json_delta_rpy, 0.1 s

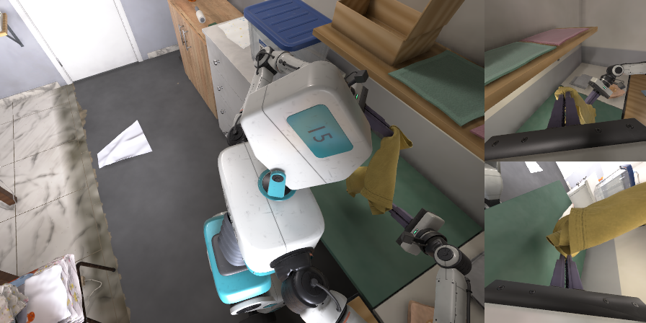R 472 -73 607, 15 83 -54, 59 36 72, 4. L 437 58 860, 66 -56 -50, -64 -76 0, 3. Base. Camera -99 -321 1452, 14 57 -81, 96 -29 -4

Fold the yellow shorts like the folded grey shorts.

{"right": {"position": {"x": 0.7, "y": -5.5, "z": 9.4}, "rotation": {"roll": -2.8, "pitch": 0.2, "yaw": -0.8}, "grip": 0.05}, "left": {"position": {"x": 1.9, "y": 6.7, "z": -8.5}, "rotation": {"roll": 0.0, "pitch": 0.0, "yaw": -1.3}, "grip": 0.00}}
